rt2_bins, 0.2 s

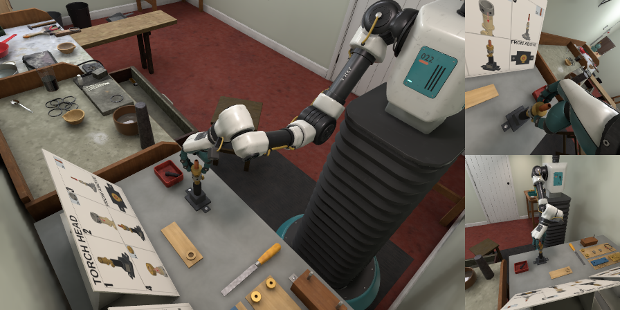R 563 -304 160, 0 1 -100, 52 -85 -1, 27, tips 15 25 124, 24 67 125, 6 67 125, -10 42 57, -22 41 51. Base. Camera 887 204 828, -47 -52 -71, -78 62 6

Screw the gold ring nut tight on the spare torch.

0 128 128 128 128 127 48 222 128 128 128 128 128 128 128 128 128 128 128 128 128 128 128 128 128 128
